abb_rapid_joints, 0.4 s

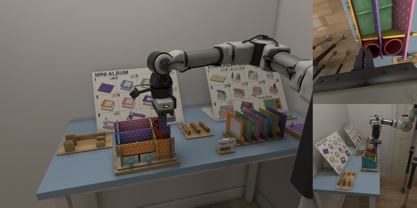R joints 7 99 -88 116 -81 88 10, 515 342 128, 1 0 -100, 99 15 1, 4. Torso joints 618. Base. Camera -84 383 443, 94 -4 -34, -6 -100 -5
MoveAbsJ [7.2,99.0,-87.5,115.9,-81.1,88.3,10.1], vmax, fine, tool0;
g_MoveTo 4.1;
Set_torso [618.1];
Set_base [0.0,0.0,0.0];

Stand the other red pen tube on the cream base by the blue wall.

MoveAbsJ [7.3,98.8,-87.5,115.9,-80.9,88.2,10.0], vmax, fine, tool0;
g_MoveTo 22.1;
Set_base [0.0,0.2,0.0];
